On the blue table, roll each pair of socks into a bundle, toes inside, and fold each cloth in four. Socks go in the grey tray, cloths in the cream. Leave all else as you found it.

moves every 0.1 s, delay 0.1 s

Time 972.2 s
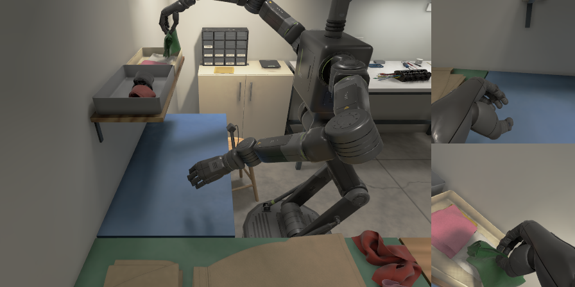C534 R444563582482598509402483497004t514539623i521558625m504558625r487554622l472555609e548533611 L485653430465581547588512545026t515473624i521433625m504432625r487432621l472430609e576580375

R503492501
R502496501
hold
R501499500
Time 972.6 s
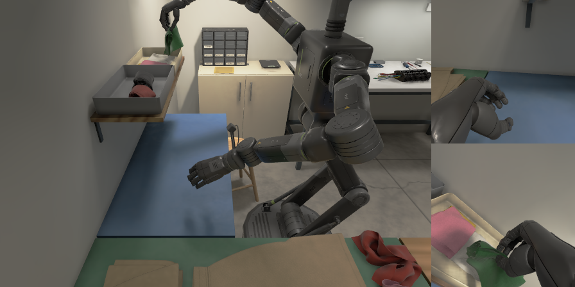C534 R445560582482598509402483497004t514539623i521558625m504558625r487554622l472555609e548532611 L485653430465581547588512545026t515473624i521433625m504432625r487432621l472430609e576580375

hold
hold
hold
hold
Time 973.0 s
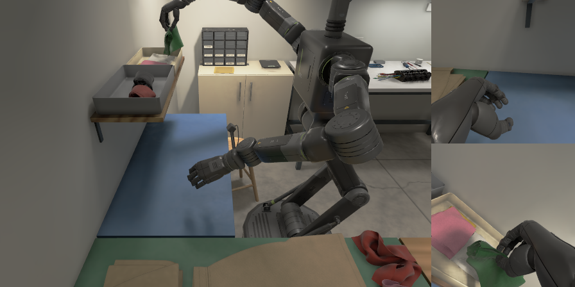C534 R445560582482598509402483497004t514539623i521558625m504558625r487554622l472555609e548532611 L485653430465581547588512545026t515473624i521433625m504432625r487432621l472430609e576580375

hold
hold
hold
hold
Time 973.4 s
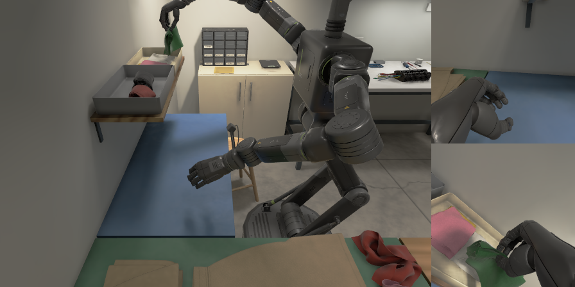C534 R445560582482598509402483497004t514539623i521558625m504558625r487554622l472555609e548532611 L485653430465581547588512545026t515473624i521433625m504432625r487432621l472430609e576580375

hold
hold
hold
hold
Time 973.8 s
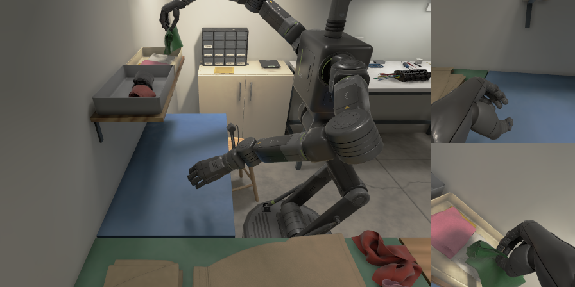C534 R445560582482598509402483497004t514539623i521558625m504558625r487554622l472555609e548532611 L485653430465581547588512545026t515473624i521433625m504432625r487432621l472430609e576580375

hold
hold
hold
R500501500500495499500
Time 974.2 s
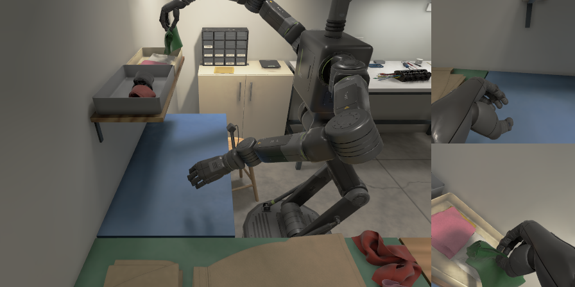C534 R445560582482598509402483497004t514539623i521558625m504558625r487554622l472555609e548532611 L485653430465581547588512545026t515473624i521433625m504432625r487432621l472430609e576580375

R498503500500490498500
R497504500500488498500
R497504499501488498500
R497504499501489498500e494505497
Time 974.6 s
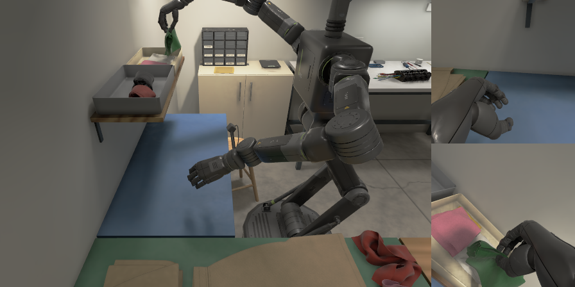C534 R444562581484598507403485483004t515539623i521558625m504558625r487554622l472555609e546535611 L485653430465581547588512545026t515473624i521433625m504432625r487432621l472430609e576580375

R497504499500488498500e493505496
R498504499500488498500
R497504499500489498500
R495505500500493499500
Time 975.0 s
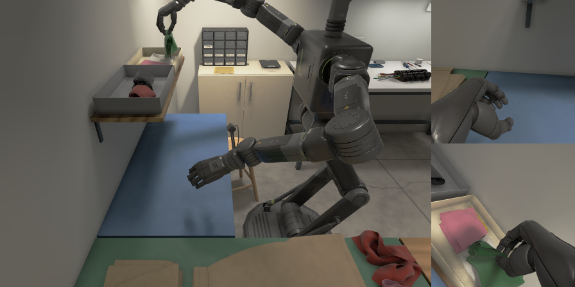C534 R442564581486599505407489466004t515539623i521558625m504558625r487554622l472555609e544538610 L485653430465581547588512545026t515473624i521433625m504432625r487432621l472430609e576580375

R494506500
R494506500500500500500
R494506500
R492506500500502500500
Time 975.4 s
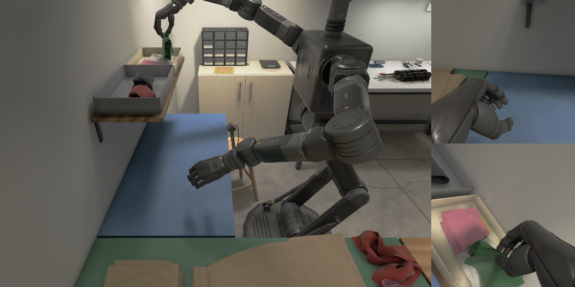C534 R439566580487599505408490462004t515539623i521558625m504558625r487554622l472555609e540540607 L485653430465581547588512545026t515473624i521433625m504432625r487432621l472430609e576580375

R490504500500503501500
R489504500500503501500
R488504500500503501500
R488505500500504501500
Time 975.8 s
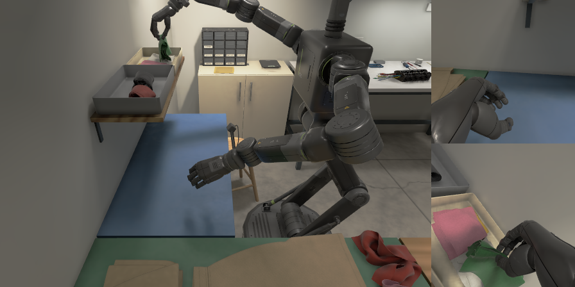C534 R434569580487599505407489466004t515539623i521558625m504558625r487554622l472555609e537542604 L485653430465581547588512545026t515473624i521433625m504432625r487432621l472430609e576579375

R489507500500504501500
R489507500500504502500
R490506500500504502500
R494504500
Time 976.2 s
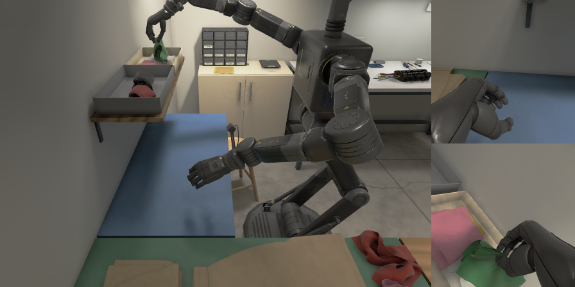C534 R428573580485599506405487471004t515539623i521558625m504558625r487554622l472555609e533544599 L485653430465581547588512545026t515473624i521433625m504432625r487432621l472430609e576579375

hold
hold
hold
hold
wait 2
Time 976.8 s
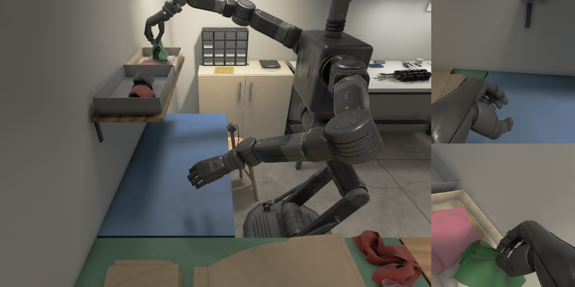C534 R427573579485599506405487472004t515539623i521558625m504558625r487554622l472555609e532545597 L485653430465581547588512545026t515473624i521433625m504432625r487432621l472430609e576579375

R497503501499502501500
R493508501499504501500
R491511501500505501500
R491510500500505501500
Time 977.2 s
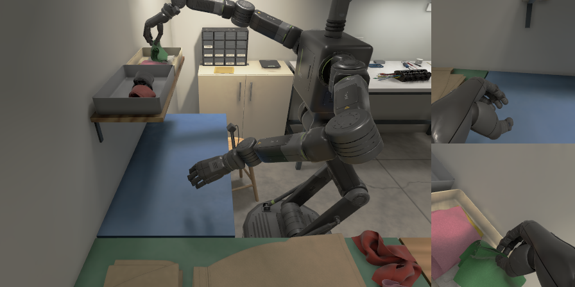C534 R425576580484599506404486476004t515539623i521558625m504558625r487554622l472555609e531546596 L485653430465581547588512545026t515473624i521433625m504432625r487432621l472430609e576579375

R493510501499505502500
R495510501500504502500
R496510501500504502500
R495510501500504502500
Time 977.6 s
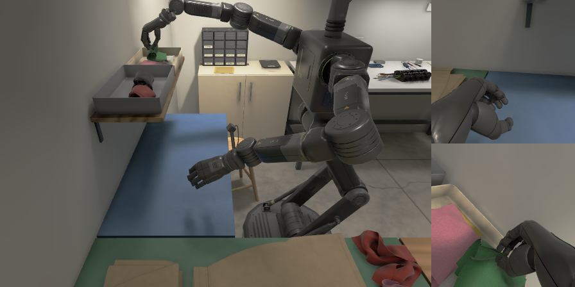C534 R421581580482598507403484482004t515539623i521558625m504558625r487554622l472555609e530549594 L485653430465581547588512545026t515473624i521433625m504432625r487432621l472430609e576580375

R496510501500503501500
R497510501499503501500e498501497
R498510501499503501500
R499508501500503502500
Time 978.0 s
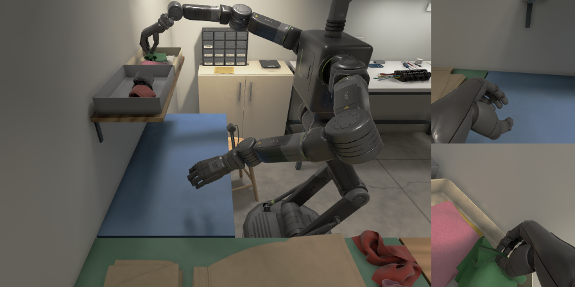C534 R419585580481598507402482487004t515539623i521558625m504558625r487554622l472555609e529550593 L485653430465581547588512545026t515473624i521433625m504432625r487432621l472430609e576579375

R500505501
R501501502
hold
hold
hold
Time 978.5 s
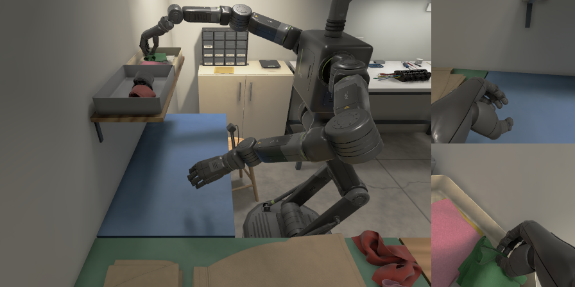C534 R419588580480598508402481489004t515539623i521558625m504558625r487554622l472555609e529550594 L485653430465581547588512545026t515473624i521433625m504432625r487432621l472430609e576579375

R505490501500498499500
R509481501500495499500
R511477502500495499500
R512478501500495499500
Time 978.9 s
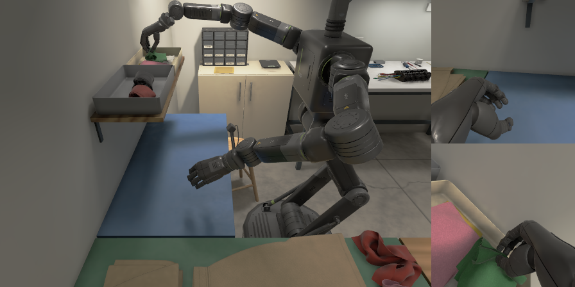C534 R420583580481598507403482485004t515539623i521558625m504558625r487554622l472555609e530549595 L485653430465581547588512545026t515473624i521433625m504432625r487432621l472430609e576579375

R512480501500495500500
R513482502499495501500
R514483502499495502500
R513483502499495502500
